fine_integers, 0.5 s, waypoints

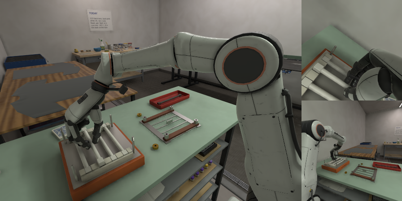R 561 271 95, 0 -3 -100, 3 100 -3, 7, tips 22 50 177, 34 79 178, 10 79 178, -14 61 79, -31 59 72. Base. Camera 57 355 468, 73 -53 -42, -60 -80 -2
56126,27094,9453,393,31397,-414,721,2179,5050,17718,3357,7898,17787,973,7904,17769,-1422,6072,7928,-3130,5937,7248,0,0,0

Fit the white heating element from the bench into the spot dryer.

56043,27140,9008,391,31409,-391,0,2385,6621,17264,3164,7112,17569,805,7237,17439,-1471,6049,7924,-3077,5930,7261,-13,11,0
